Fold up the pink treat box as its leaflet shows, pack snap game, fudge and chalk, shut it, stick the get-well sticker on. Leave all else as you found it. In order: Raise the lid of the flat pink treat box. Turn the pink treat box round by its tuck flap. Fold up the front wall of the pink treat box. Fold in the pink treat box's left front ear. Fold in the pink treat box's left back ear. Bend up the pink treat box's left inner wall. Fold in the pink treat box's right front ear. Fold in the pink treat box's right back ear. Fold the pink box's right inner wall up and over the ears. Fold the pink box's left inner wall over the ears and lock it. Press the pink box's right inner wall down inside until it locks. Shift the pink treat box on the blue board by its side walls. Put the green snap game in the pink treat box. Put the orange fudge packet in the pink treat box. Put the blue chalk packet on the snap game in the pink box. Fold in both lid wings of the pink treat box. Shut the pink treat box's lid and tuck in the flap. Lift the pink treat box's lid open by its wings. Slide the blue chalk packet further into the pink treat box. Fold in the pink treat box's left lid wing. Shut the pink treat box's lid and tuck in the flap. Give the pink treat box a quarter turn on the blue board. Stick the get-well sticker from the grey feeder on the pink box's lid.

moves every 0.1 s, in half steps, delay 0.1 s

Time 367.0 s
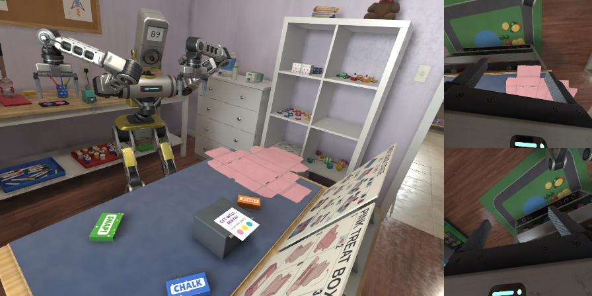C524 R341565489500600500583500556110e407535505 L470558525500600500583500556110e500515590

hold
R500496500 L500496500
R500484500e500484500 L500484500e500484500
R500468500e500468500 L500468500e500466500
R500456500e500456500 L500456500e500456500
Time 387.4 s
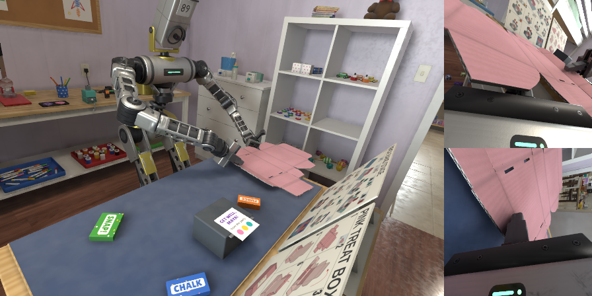C524 R533614480568558545550418528000e428558448 L569623527530499405410467472000e516584627

hold
hold
R519500524501506501500
R534502547503512500500
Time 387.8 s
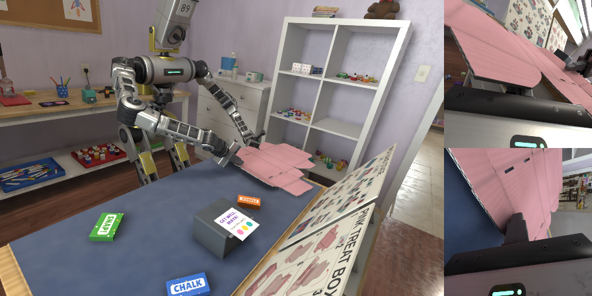C524 R533614480568558545550418528000e428558448 L569624527530499405410467472000e516584627

R539504556503512500500 L501500501
R529510544503510500500
R517520525501506501500
R507532507
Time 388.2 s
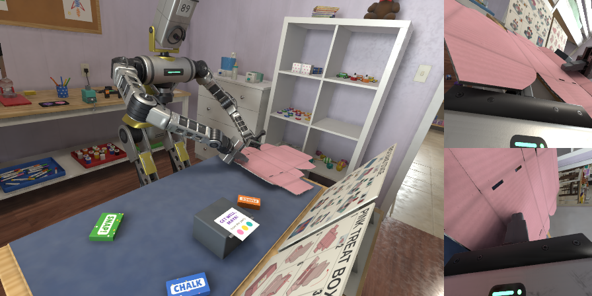C524 R540615490571557540553418522000e437555451 L569624527530499405410467472000e516584627

R501524501
L501502499
hold
hold
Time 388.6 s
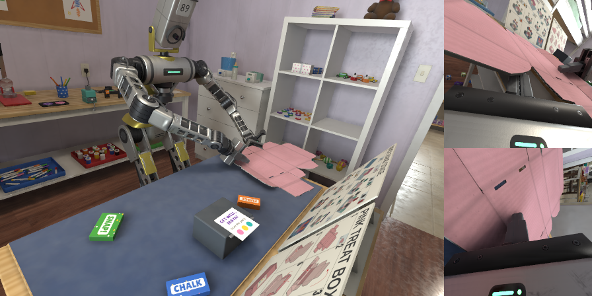C524 R541617491572557540552418522000e438557453 L569624527530499405410467472000e516584627

R509514508
R520510517
R527514524
R524518524
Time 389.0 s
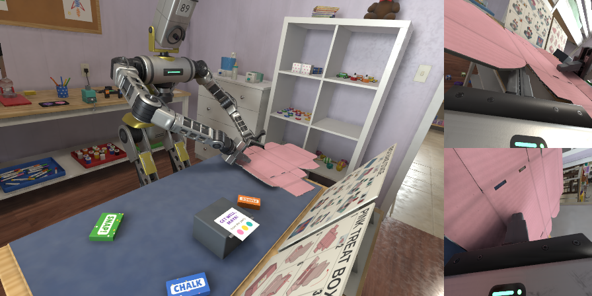C524 R544617493572557539553418522000e441557455 L569624527530499405410467472000e516584627

R512520516
hold
hold
R490512495
R481508485 L503502500
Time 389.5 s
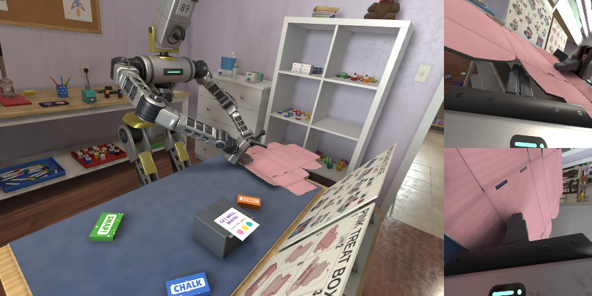C524 R546617494573557539553418522000e442557456 L569624527530499405410468472000e516584627

R468508473e476494479 L514502504501508501500
R458510465 L527504506501514501500
R458512462 L535506509501518501500
R458512465 L535508509501518501500
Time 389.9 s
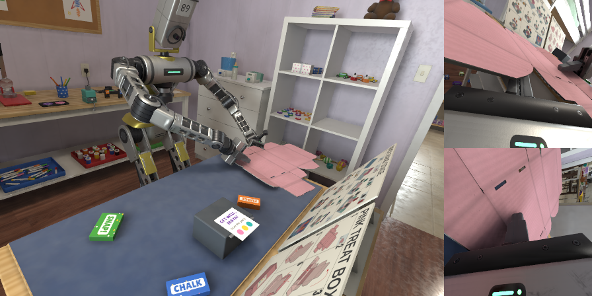C524 R541617490572556540552418522000e437556452 L572624528525499403409467477000e519582625

R457512466 L536506511501518501500
R461510468 L533506510501516501500
R474510480 L521504508501510501500
hold
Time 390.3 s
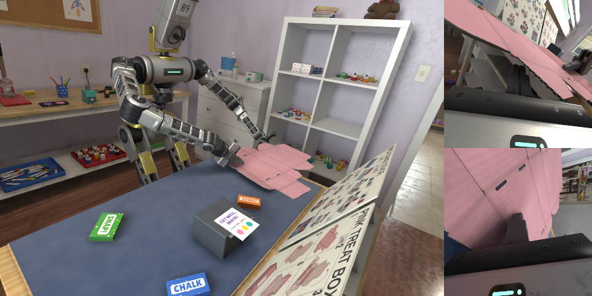C524 R533617484572557540552418522000e429557447 L580625531511500401406466490000e525581614

hold
hold
R496484498
R501462501
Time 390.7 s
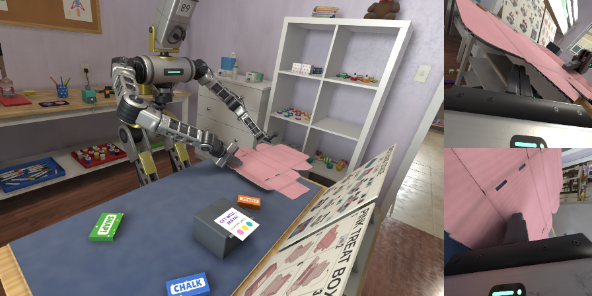C524 R533617483572557540553418522000e429557447 L580626531510500401407466490000e525581613

R520464517499502501500
R535490530498504504500
R534514529 L501500501
R520526517
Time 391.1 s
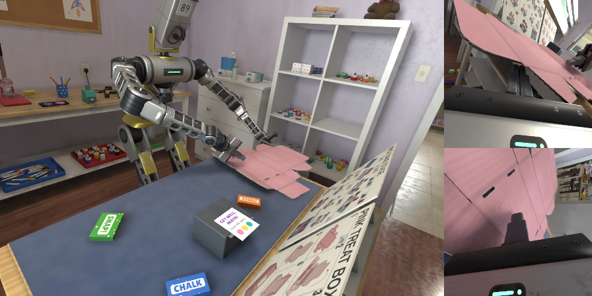C524 R537612488571559538555419522000e436549449 L580626531510500401407466490000e525580614

R505536506
R501536501
R500526500
hold
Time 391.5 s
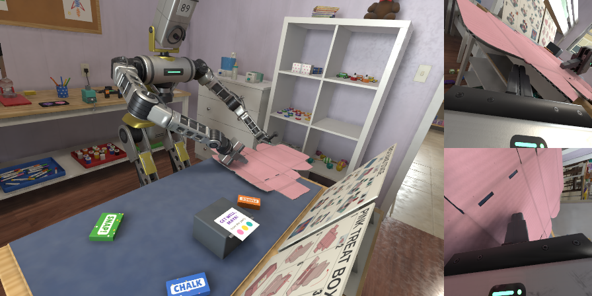C524 R539617489572559538555419521000e437554451 L580625531510500401407466490000e525580614

hold
hold
L489486499500492500500
L474468501500484500500
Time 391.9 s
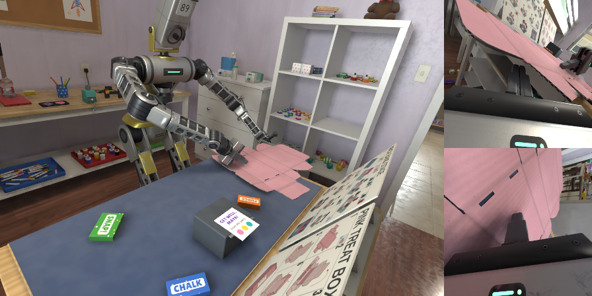C524 R539617489572558538554419521000e437554451 L580625531511500401407466489000e525580614

L470458497500488500500
L475454484
L476456473e503478524
L472460469
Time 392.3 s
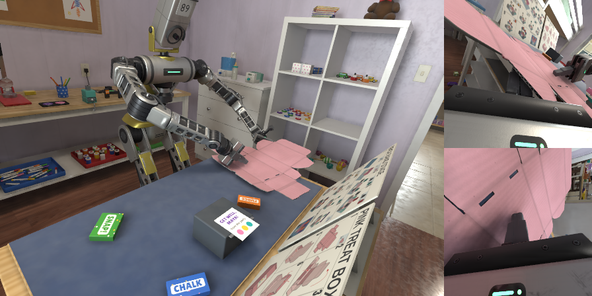C524 R539617489572558538554419521000e437555451 L574616529518500402407466483000e523577627

L471464467
L463468458
R499518501500500503500 L464468457
L464468460503502500500
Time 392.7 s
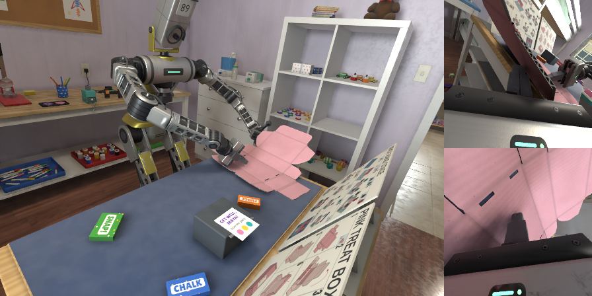C524 R539617489572558538554419521000e437554451 L568608523518500402408466483000e523574630

L464470463511504503500
L464470465520506504500
L462474464525506504500
L462478464528506504500
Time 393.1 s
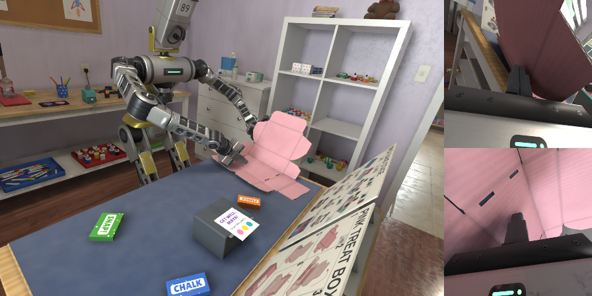C524 R539617489572558538554419521000e437554451 L560601516516511402408466481000e524571631

R499518501 L466484468525508504500
L471488470524508503500
L472492472524508503500
L470496473525506504500
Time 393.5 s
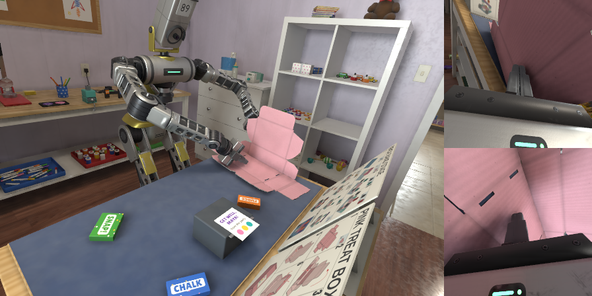C524 R539617489572558538554419521000e437554451 L552598508510532406408468479000e534555627

L469498471528504504500
L466504468530504503500e532428442
L464510465531504505500
L460522464534502505500
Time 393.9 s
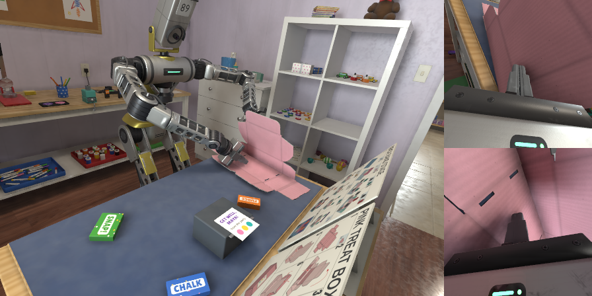C524 R539617489572558538554419521000e437554451 L546598503507549413408470475000e539543619

L461528465532502503500
L470526473523502501500
L487514485511500501500
L508496503493500501500
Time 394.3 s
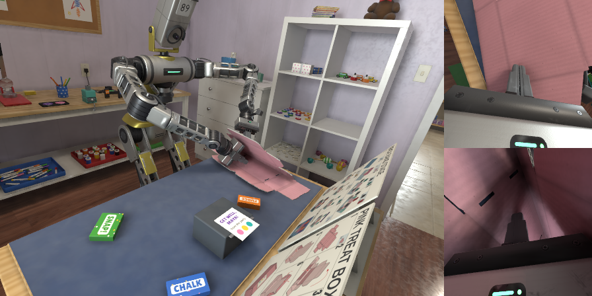C524 R539617489572558538554419521000e437554451 L539602498506565425408475470000e543532603

L531478523470500500500
L547474538460500498500
L547484538462498496500
L542494532466498498500
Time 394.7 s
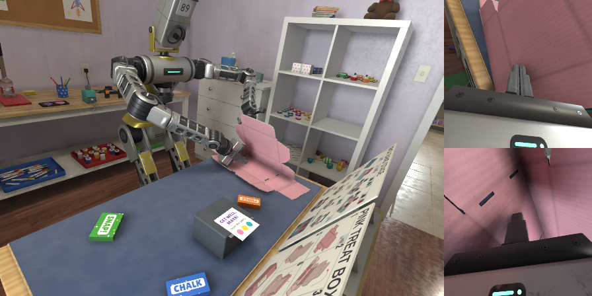C524 R539617489572558538554419521000e437554451 L546597504507546412408470476000e539543618

L542500532469496498500
L542506532472494496500
L539512532473492494500
L539514532475492496500e463562528
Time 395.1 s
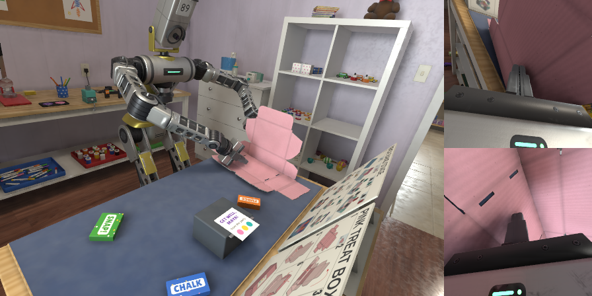C524 R539617489572558538554419521000e437554451 L553598510511529405408467480000e534555627

L533512524480494499500e475538517
L518504511
hold
hold
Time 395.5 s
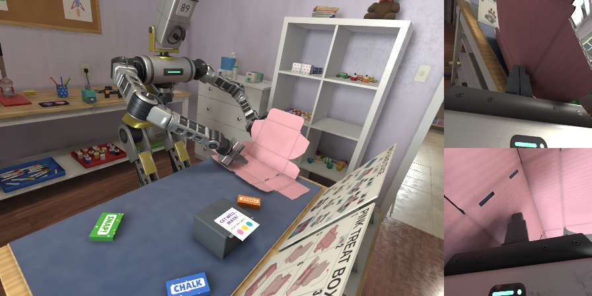C524 R539617489572558538554419521000e437554451 L558599514514518403408466480000e528564631

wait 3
L500504497
hold
L503504497500500500500
hold
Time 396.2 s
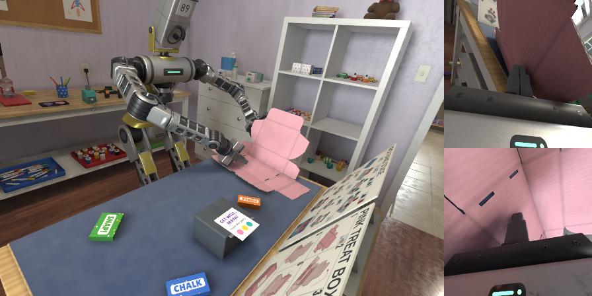C524 R539617489572558538554419521000e437554451 L558600514514518403408466480000e528564631

hold
R483474496500502506500e505444488 L534480518501500501500
R468436494500504508500 L563460532504498504500
R457434500502512514500 L567452526505498503500
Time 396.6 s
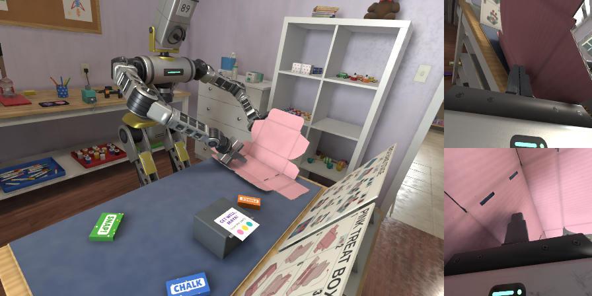C524 R537613488571560537556420521000e437550450 L563597516514518403408466480000e529562631

R448466511506520522500 L549460510507498505500
R447484507504524526500 L542466502508498506500e515460492
R450486501503524524500e527390554 L541468504507498505507e512468492
R459492502502520520500e508438530 L531474502505498503500e510476493
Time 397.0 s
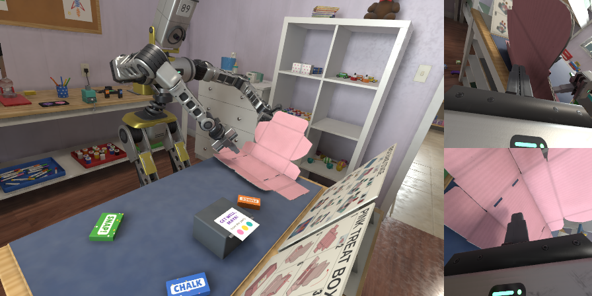C524 R526605490566569529570429510000e443517455 L574588518515524404410464477000e533550631

R466500504503516516500e499468514 L524480500504498504500e507482493
R471502507504514513500e498480507 L521484500e509486492
R473502508504514513500e496484504 L521484500503500503500e505486493
R473500508504514513500e496484504 L518484500504500502500
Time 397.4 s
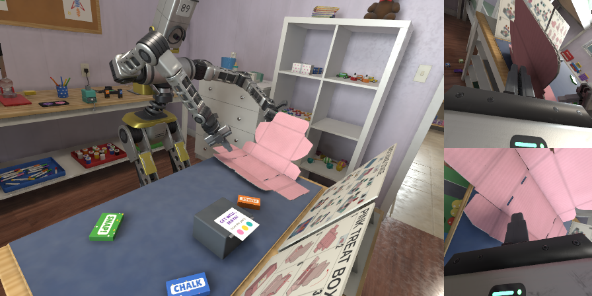C524 R519605491561576523578437500000e444508460 L579584519515527405411462475004e535546629

R471500507504514513500e495482507 L520484501504498502500
R471500507504514513500e497482508 L520482501503498503500
R464502508505516512500e492488500 L523478501504498504505
R435510515514530506500e459524454 L531456502512498508500e508456488
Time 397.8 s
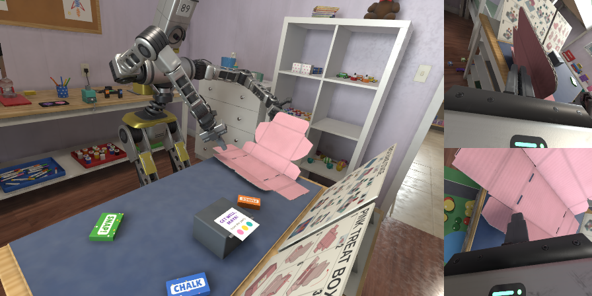C524 R513605492556581518583445490000e443504461 L583580519515530406412461473006e536543628

R407518522523544501535e423572411 L538430506522496515512e509438484
R395520524529550496500e404610401 L531416507528492523500e507426481
R401518521529548490540e402620421 L517420507534490526540e503418473
R435512515519534491535e434586457 L491434490543488534540
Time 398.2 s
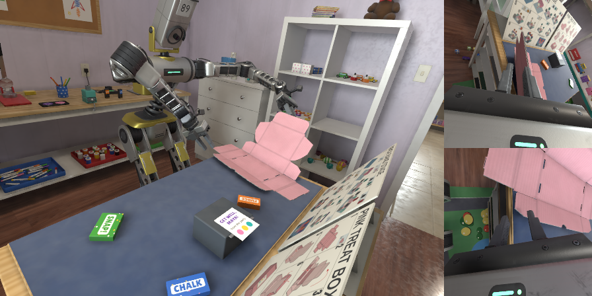C524 R491609497563577513571450451046e424523443 L590564520513550414420455461050e538526623

R476504506 L468450473552484540520
L472470474538486528500
R501502499 L488490489516494512500
hold
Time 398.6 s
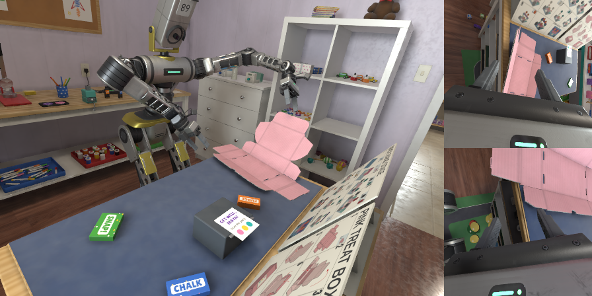C524 R488609498565575511567450445070e420528441 L585557516508572431432453443070e538512612

L500502500500500500500
L499500499
hold
hold
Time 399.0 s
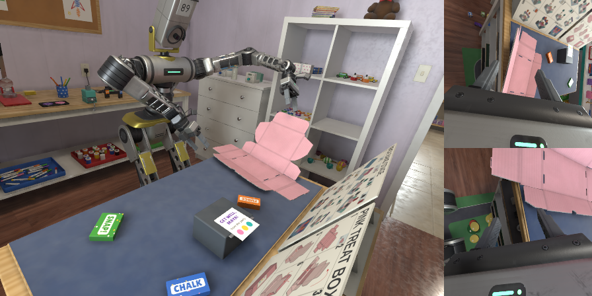C524 R488609498565575511567450445070e420528441 L585557516508572432433453443070e538512612

hold
hold
hold
L499498501
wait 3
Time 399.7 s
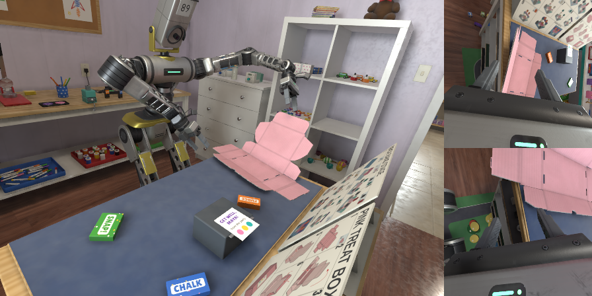C524 R488609498565575511567450445070e420528441 L585556516508572431433453443070e538512612

hold
R503498503501500499500
R507494510504498496500
R509488519509496492500e497508500
R513484529515496489500e500508500
R516478539518494487500e497514497
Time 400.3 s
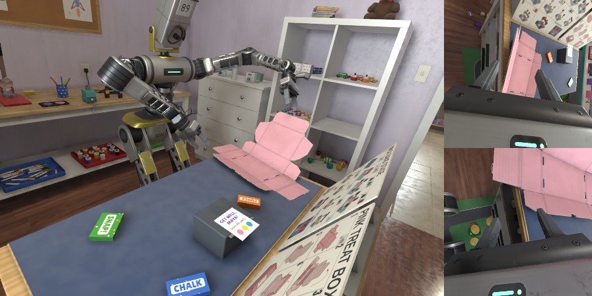C524 R489608500567573515567450445070e420528441 L585556516508572431432453443070e538512612

R517472546522490486500e496518498
R514466552525488483500e495516497
R512460559528486483500e496520498
R508456566531482483500e493526495 L500502500
